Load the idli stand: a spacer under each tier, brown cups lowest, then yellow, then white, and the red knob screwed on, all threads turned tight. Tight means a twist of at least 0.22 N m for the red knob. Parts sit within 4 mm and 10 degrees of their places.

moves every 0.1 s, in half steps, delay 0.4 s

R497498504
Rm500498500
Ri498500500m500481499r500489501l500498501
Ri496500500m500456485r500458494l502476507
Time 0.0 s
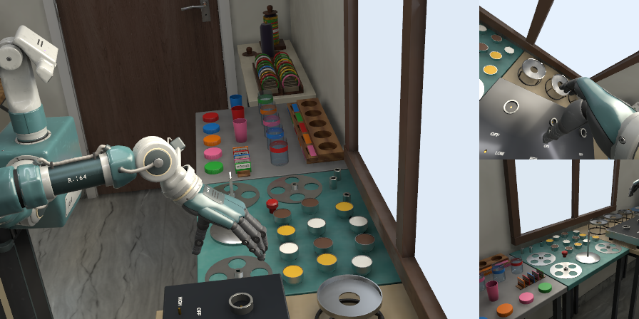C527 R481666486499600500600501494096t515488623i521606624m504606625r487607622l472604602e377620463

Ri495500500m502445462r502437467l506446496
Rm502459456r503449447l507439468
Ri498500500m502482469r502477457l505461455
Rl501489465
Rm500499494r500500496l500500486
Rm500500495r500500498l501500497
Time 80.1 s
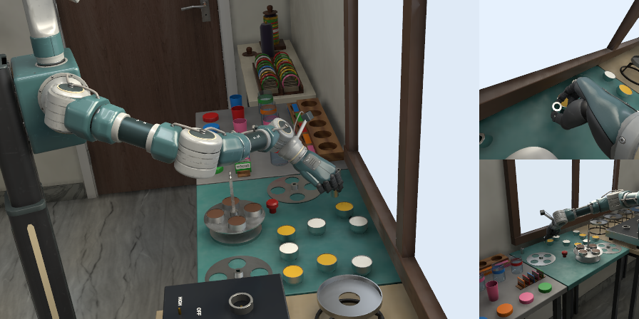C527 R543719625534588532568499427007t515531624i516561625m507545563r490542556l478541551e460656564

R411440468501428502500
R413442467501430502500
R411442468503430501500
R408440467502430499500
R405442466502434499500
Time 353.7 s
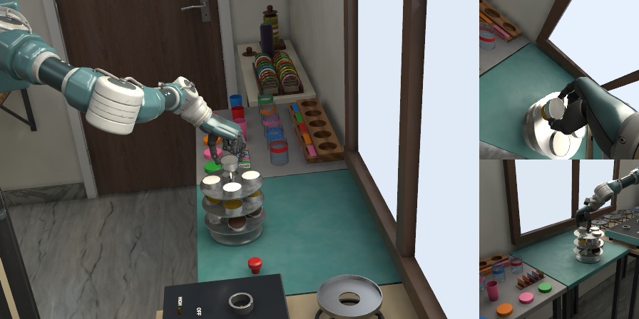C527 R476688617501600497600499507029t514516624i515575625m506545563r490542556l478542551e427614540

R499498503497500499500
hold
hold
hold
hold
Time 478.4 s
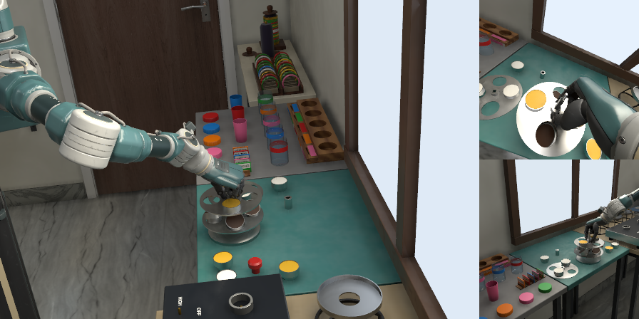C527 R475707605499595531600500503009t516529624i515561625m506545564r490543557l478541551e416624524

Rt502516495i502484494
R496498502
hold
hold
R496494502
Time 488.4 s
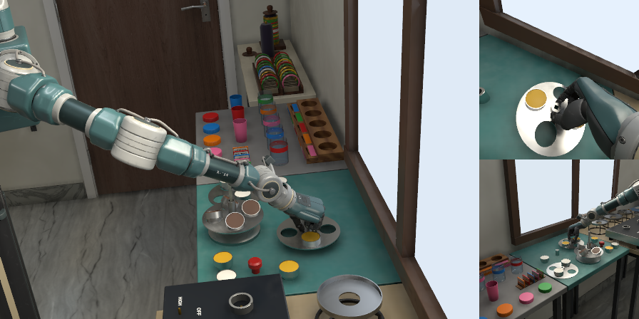C527 R524729591500595530600499504008t516530624i515561625m506545563r490543557l478541551e433640550

R495502503
R495504503
R494504501
R495504503
R495502503
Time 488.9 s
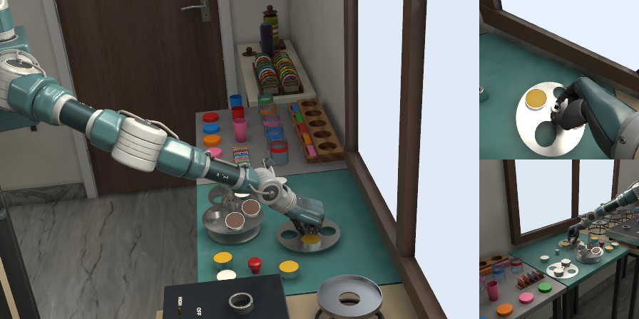C527 R524731591500595530600498503008t516530624i515561625m506545563r490543557l478541551e433641551

R495502503
R495502503
R495504503
R495504503
R495496503
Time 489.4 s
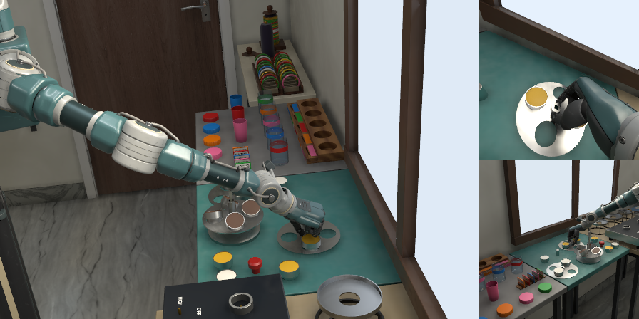C527 R524733591500595530600498504008t516530624i515561625m506545563r490543557l478541551e433643552

hold
hold
hold
R494496501
hold
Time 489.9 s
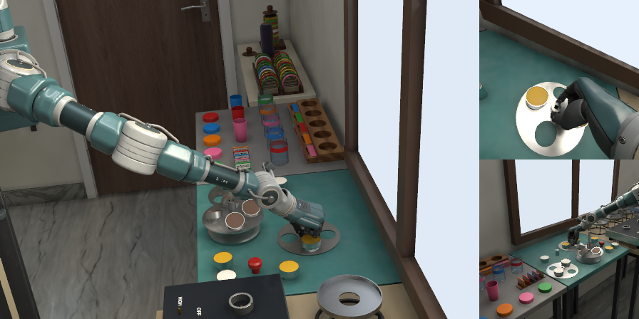C527 R523734591500595530600499504008t516530624i515561625m506545563r490543557l478541551e433644553

hold
R496494500
R496496500t500513496i502486495
Rt500506499i501494499
Rt500499500i500501500
R494496505500500500500i500501500
Rt501498500i500501500
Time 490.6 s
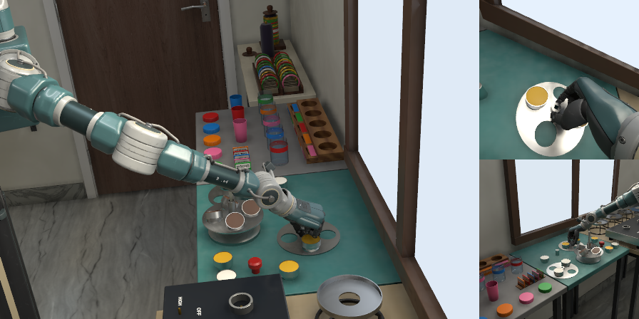C527 R524733591500595530600499504008t516530624i515561625m506545563r490543557l478541551e433644553

R495496503i500502500
Rt500496500i499505500m500500501r500500501
Rt500494500i500508500m500500502r500498504l500499504
Rt499495500m500499507r500499503l500499503
Rt499498500m500499504r500497504l501497504
Rm500500506r500498504l501499504
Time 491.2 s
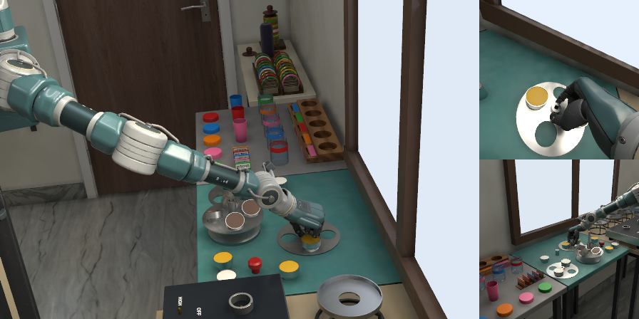C527 R523733591500595530600499504012t516527624i515563626m506545563r490543557l478541551e433644553

Rm500500506
Rl500501503
Rm500500502r500500502l500500502
Rm500500501
hold
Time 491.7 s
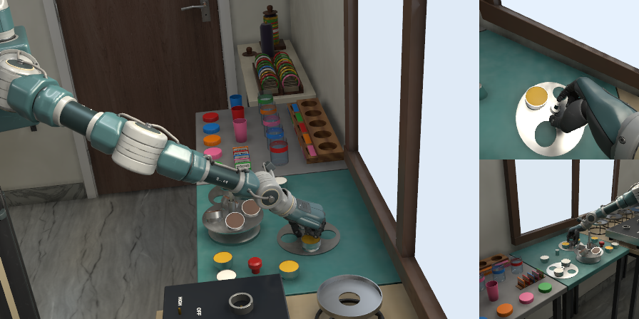C527 R524733591500595530600499503021t515522624i515571626m506544569r490540562l479539556e433644552

Rr500501501
hold
R494490501
R490472498501500502500
R479454495t500496500i500504499
R460440492501498502500t500490500i500510499
R439436491503496501500t500488500i500511500
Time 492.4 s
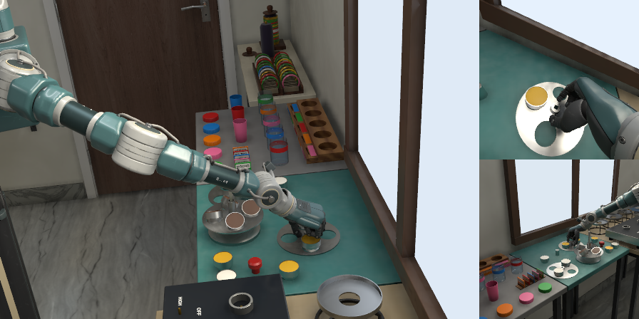C527 R523733591500595530600499503020t515522624i515572626m506544574r490540566l478539559e432644552

R424440493507496501500
R414448495508496503500t500496500
R410456497508494503500
R408464501508494503500e448476439
R406470502510494502500e445476443
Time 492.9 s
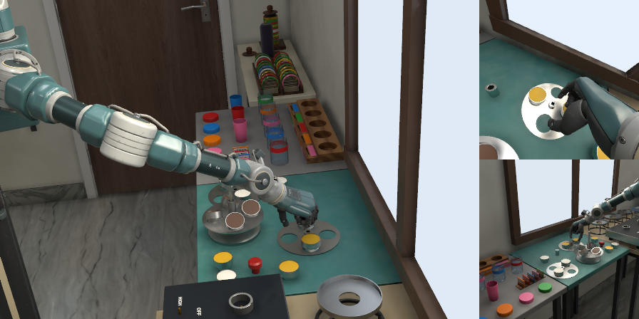C527 R516721589499595532600499505035t515512624i515582625m506544574r490540566l478539559e430634542

R407474504510494502500
R407480504507494501500
R414486504505496502500
R432496504
R455502505503498501500
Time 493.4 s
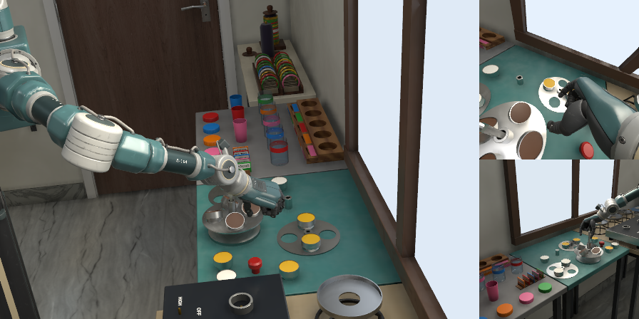C527 R494711588497592538600500509038t515510624i515583626m506544574r490540566l478539559e416626525

R474506507
hold
R495500503
hold
hold
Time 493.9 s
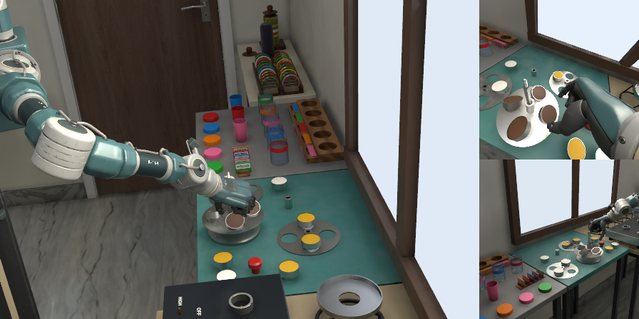C527 R478709589495591542599500512038t515510624i515583626m506544574r490540566l478539559e406624516

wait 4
R498500501
R498502501
hold
hold
hold
R496500502
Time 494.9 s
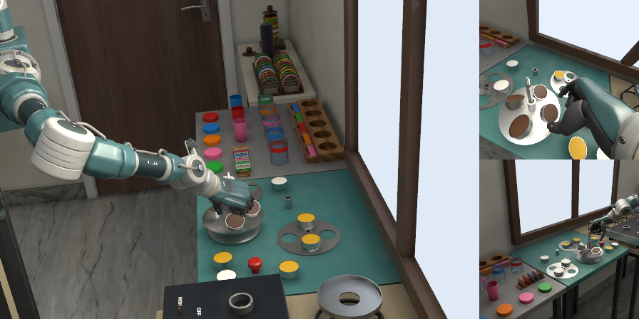C527 R478709589495591542599500512038t515510624i515583626m506544574r490540566l478539559e405624516

R496504505
R496508505502500499500
R496512505
R497512504
R497512506
R497510506499500498500
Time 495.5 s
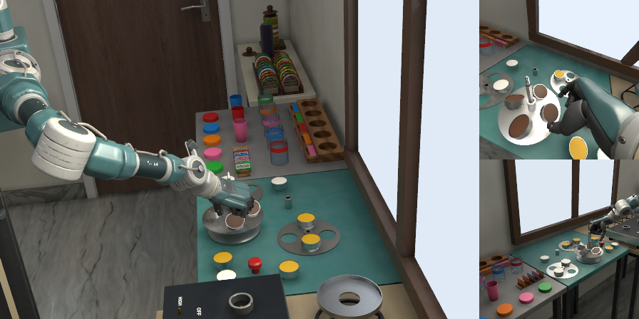C527 R478710589495591542599500512038t515510624i515583626m506544574r490540566l478539559e405624516

R497510506
R496510505
R496510505
R496512505
R496512505
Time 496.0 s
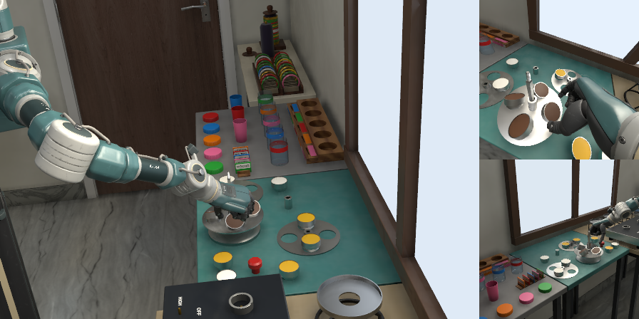C527 R478713590496591542599499512038t515510624i515583626m506544574r490540566l478539559e406626517

R497510504
R496510505
R497510506
R497510506
R497512504
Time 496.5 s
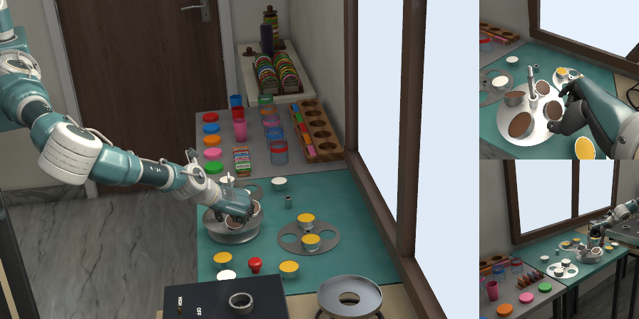C527 R478716591496591542599499512038t515510624i515583626m506544574r490540566l478539559e407628518

R497510504
R497508504
hold
R496502502
hold
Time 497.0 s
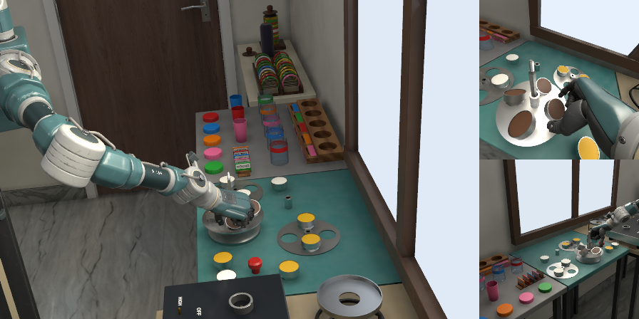C527 R478719591496591542599499512038t515510624i515583626m506544574r490540566l478539559e408630519

Rt500506500i499496500
hold
R496498502i500495500
Rt500504500i500495500
Ri500495500
Rt500499500i500494500
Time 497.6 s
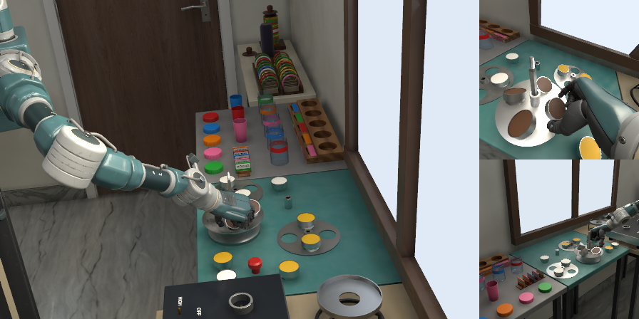C527 R477720592496591542599499512037t515511624i515582626m506544574r490540566l478539559e408631519

Rt501502500i501497500
Rt501507499i501494499m500500498r500500498l501500499
Rt501513498i501490498m500500497r500500497l501500497
Rm500500497
Rt500513498i501488498m500500497r500500497l501500497
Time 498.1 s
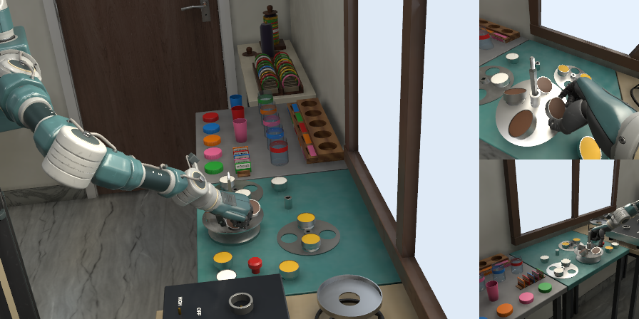C527 R477720592496591542599499512029t515515624i515576626m506544574r490540566l478539559e408631519

Rm500500497r500500497
Rm500500497l500500498
Rm500500497r500500497l500500498
hold
Rm500500497r500501497l500501498
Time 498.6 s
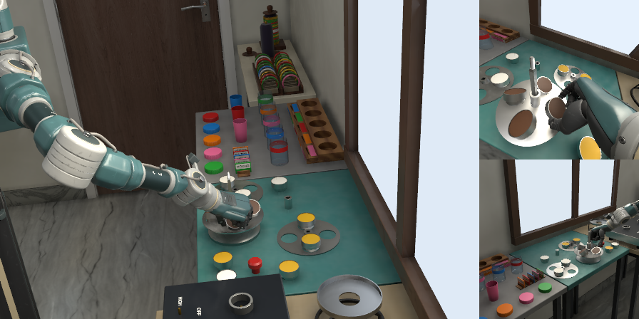C527 R477720592496591542599499512027t515517624i515575625m506544571r490540563l479539556e408631519

hold
Rm500500497l500501498
hold
Rm500501498r500501499l500501499
R496492502496500500500
R497484504491500500500
R497480504486500498500r499501499
R496480505483500498500
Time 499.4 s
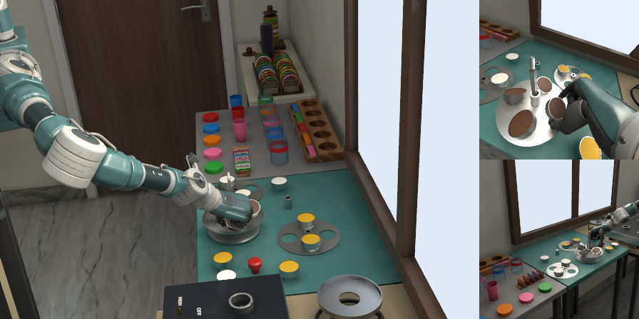C527 R477720592496591542599499512027t515517624i515575625m506544564r490541557l478540552e408631519

R497482504480500497500
R498482505478500498500
R497486506476498497500
R497490506474498498500e518496513
R497492506474500498500e518498513
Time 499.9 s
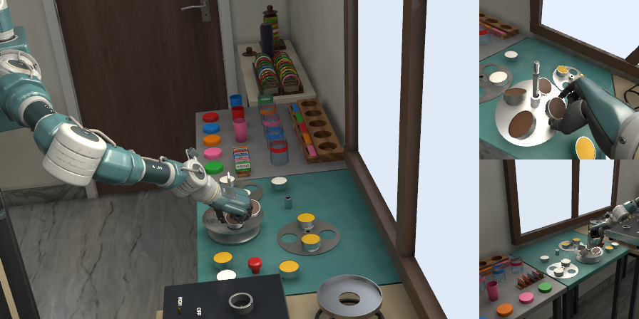C527 R477717592497594534599499512028t515517624i515575625m506545563r490542556l478541551e409629519

R498494505476500497500e520500517
R496498505478500498500
R496498505478500498500
R496500505481500499500
R498498505486500498500
